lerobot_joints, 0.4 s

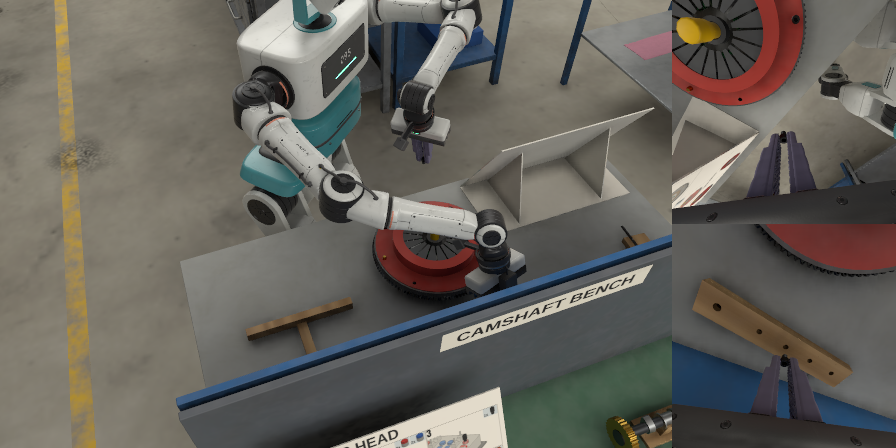R joints 80 25 -89 47 -110 69 -129, 697 -293 68, 31 -14 -94, 42 91 0, 12. L joints 104 -3 -99 89 -74 101 4, 367 -1 191, -3 34 -94, -100 -9 0, 11. Torso joints 360. Base. Camera 768 -1036 1203, -36 55 -75, 86 50 -5
{"right_j1.pos": 80.5, "right_j2.pos": 24.8, "right_j3.pos": -89.3, "right_j4.pos": 47.2, "right_j5.pos": -109.5, "right_j6.pos": 68.6, "right_j7.pos": -128.6, "right_grip.pos": 9, "left_j1.pos": 104.4, "left_j2.pos": -2.6, "left_j3.pos": -99.4, "left_j4.pos": 88.8, "left_j5.pos": -74.0, "left_j6.pos": 100.5, "left_j7.pos": 4.2, "left_grip.pos": 8, "t1.pos": 359.6, "forward.pos": 0.0, "left.pos": 0.0, "turn_left.pos": 0.0}

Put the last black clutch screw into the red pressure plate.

{"right_j1.pos": 81.3, "right_j2.pos": 25.1, "right_j3.pos": -89.2, "right_j4.pos": 47.9, "right_j5.pos": -109.2, "right_j6.pos": 69.7, "right_j7.pos": -128.5, "right_grip.pos": 0, "left_j1.pos": 104.4, "left_j2.pos": -2.6, "left_j3.pos": -99.3, "left_j4.pos": 88.9, "left_j5.pos": -74.0, "left_j6.pos": 100.5, "left_j7.pos": 4.2, "left_grip.pos": 0, "t1.pos": 359.6, "forward.pos": -0.1, "left.pos": 0.0, "turn_left.pos": 0.0}
